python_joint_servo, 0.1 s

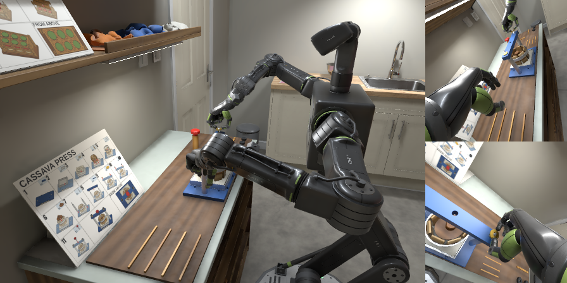R joints 110 41 -105 122 65 -76 86, 462 -115 213, -1 0 -100, 100 0 -1, 10, tips 18 29 107, 18 63 108, 6 44 67, -10 42 60, -21 40 54. L joints 123 96 -115 113 124 -58 -44, 391 333 238, 15 -21 -97, -56 79 -26, 35, tips 15 -22 124, 24 -72 125, 6 -72 125, -10 -40 66, -21 -39 60. Torso joints 431. Base. Camera 164 1076 699, 24 -88 -40, -96 -27 0
right.servo_j([1.922, 0.710, -1.831, 2.126, 1.140, -1.320, 1.502])
right.gripper.move(0.010)
right.move_thumb(0.018, 0.029, 0.107)
right.move_index(0.018, 0.063, 0.108)
right.move_middle(0.006, 0.044, 0.067)
right.move_ring(-0.010, 0.042, 0.060)
right.move_little(-0.021, 0.040, 0.054)
left.servo_j([2.147, 1.667, -2.001, 1.975, 2.167, -1.009, -0.766])
left.gripper.move(0.035)
left.move_thumb(0.015, -0.022, 0.124)
left.move_index(0.024, -0.072, 0.125)
left.move_middle(0.006, -0.072, 0.125)
left.move_ring(-0.010, -0.040, 0.066)
left.move_little(-0.021, -0.039, 0.060)
torso.move(0.431)
base.move(0.000, 0.000, 0.000)

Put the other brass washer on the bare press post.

right.servo_j([1.916, 0.710, -1.834, 2.125, 1.131, -1.317, 1.504])
right.gripper.move(0.006)
right.move_thumb(0.017, 0.030, 0.105)
right.move_index(0.019, 0.059, 0.106)
left.gripper.move(0.036)
left.move_thumb(0.015, -0.021, 0.125)
left.move_index(0.024, -0.073, 0.126)
left.move_little(-0.021, -0.039, 0.059)
